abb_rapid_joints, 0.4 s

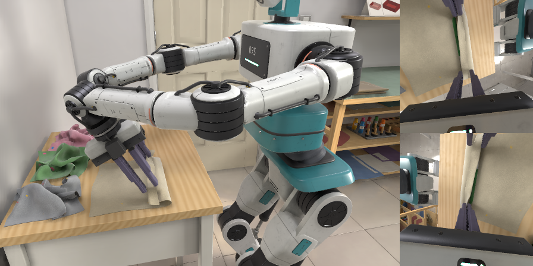R joints 82 -4 -84 40 -80 108 -44, 464 -8 847, -47 0 -88, 88 1 -47, 2. L joints 84 23 -88 63 104 -107 -47, 466 162 852, -46 0 -89, -89 -1 46, 22. Torso joints 304. Base. Camera 470 790 1270, -19 -89 -41, -98 21 0
T_ROB_R: MoveAbsJ [82.2,-4.0,-84.2,39.9,-80.1,108.2,-43.8], vmax, fine, tool0;
T_ROB_R: g_MoveTo 2.3;
T_ROB_L: MoveAbsJ [84.2,22.6,-88.4,62.9,103.8,-107.3,-46.6], vmax, fine, tool0;
T_ROB_L: g_MoveTo 21.9;
Set_torso [304.5];
Set_base [0.0,0.0,0.0];

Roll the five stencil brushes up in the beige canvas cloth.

T_ROB_R: MoveAbsJ [82.2,-4.1,-84.2,39.7,-80.1,108.3,-43.9], vmax, fine, tool0;
T_ROB_R: g_MoveTo 0.0;
T_ROB_L: MoveAbsJ [86.9,28.5,-86.7,76.3,100.5,-102.7,-40.0], vmax, fine, tool0;
T_ROB_L: g_MoveTo 39.9;
Set_base [-0.1,0.0,0.0];
